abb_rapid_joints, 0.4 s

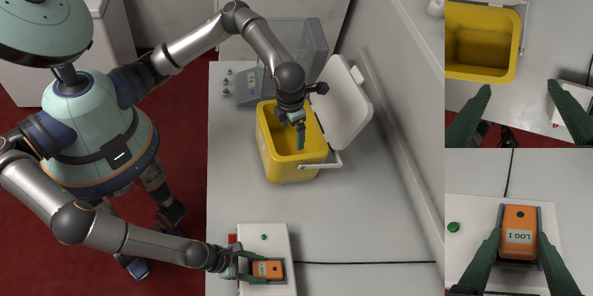R joints 99 -5 -144 61 -26 -2 -21, 637 85 96, 56 56 -62, 71 -71 -1, 49. L joints -42 135 49 83 -71 92 91, 489 363 328, 9 20 -98, 91 -42 -1, 80. Torso joints 403. Camera 747 -179 1030, -42 42 -80, 72 70 0
T_ROB_R: MoveAbsJ [98.5,-4.7,-143.8,61.3,-26.4,-1.6,-20.6], vmax, fine, tool0;
T_ROB_R: g_MoveTo 49.1;
T_ROB_L: MoveAbsJ [-42.3,135.2,49.2,82.7,-70.7,91.9,91.0], vmax, fine, tool0;
T_ROB_L: g_MoveTo 80.0;
Set_torso [403.3];

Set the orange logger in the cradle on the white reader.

T_ROB_R: MoveAbsJ [98.3,-4.5,-143.3,61.0,-26.4,-0.6,-20.6], vmax, fine, tool0;
T_ROB_R: g_MoveTo 39.1;
T_ROB_L: MoveAbsJ [-42.3,135.3,49.2,82.5,-70.7,91.9,90.9], vmax, fine, tool0;
